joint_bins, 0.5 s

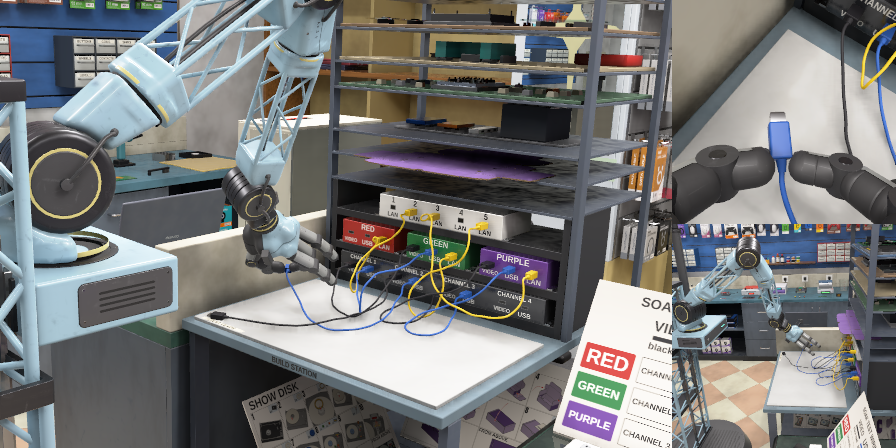R joints 15 49 37 129 20 -37 35, 694 218 91, 63 27 -72, 53 -84 15, 9, tips 0 -18 158, 30 95 176, 0 13 161, -30 95 176. Torso joints 629. Base. Camera -443 -998 579, 71 67 -23, 69 -72 3

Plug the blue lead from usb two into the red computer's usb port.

99 117 119 106 211 110 136 0 128 128 128 128 128 128 128 128 128 128 128 128 128 128 128 128
